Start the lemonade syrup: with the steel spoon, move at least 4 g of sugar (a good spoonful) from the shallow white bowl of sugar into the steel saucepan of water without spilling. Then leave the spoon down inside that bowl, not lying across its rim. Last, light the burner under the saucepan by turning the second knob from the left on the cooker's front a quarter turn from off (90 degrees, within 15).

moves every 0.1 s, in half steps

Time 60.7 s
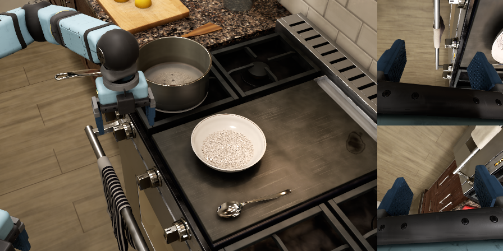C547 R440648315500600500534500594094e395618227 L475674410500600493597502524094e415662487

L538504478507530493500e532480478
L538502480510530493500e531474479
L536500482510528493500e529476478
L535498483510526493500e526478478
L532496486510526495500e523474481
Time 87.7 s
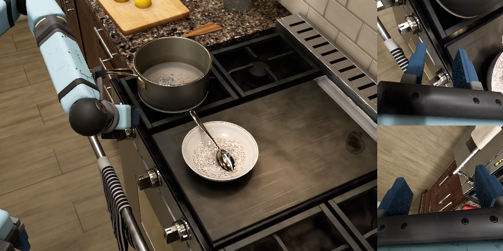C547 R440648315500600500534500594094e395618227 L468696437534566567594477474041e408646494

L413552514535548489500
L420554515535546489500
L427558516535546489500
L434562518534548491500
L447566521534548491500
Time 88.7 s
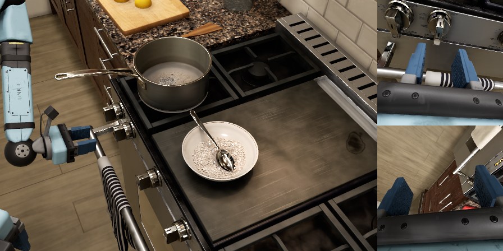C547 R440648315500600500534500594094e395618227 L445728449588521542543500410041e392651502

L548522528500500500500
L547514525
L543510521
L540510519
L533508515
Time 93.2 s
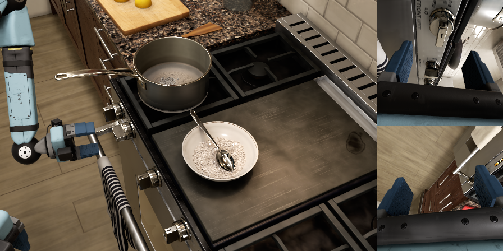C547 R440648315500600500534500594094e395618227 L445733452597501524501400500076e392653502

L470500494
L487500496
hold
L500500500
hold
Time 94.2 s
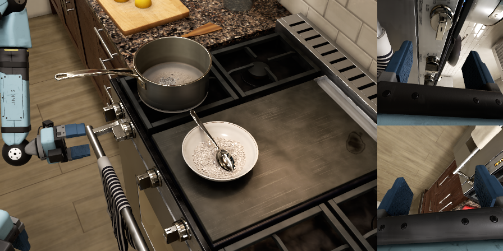C547 R440648315500600500534500594094e395618227 L439733451597501524501400500076e392654502

hold
hold
hold
hold
hold
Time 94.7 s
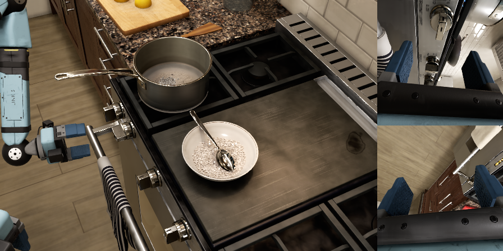C547 R440648315500600500534500594094e395618227 L439733451597501524501400500076e392654502

hold
hold
hold
hold
hold
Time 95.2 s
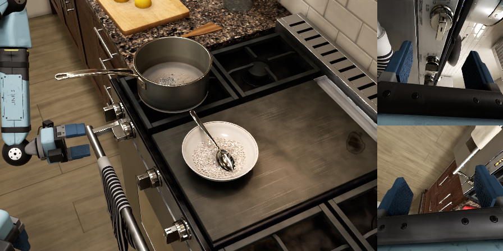C547 R440648315500600500534500594094e395618227 L439733451597501524501400500076e392654502

done
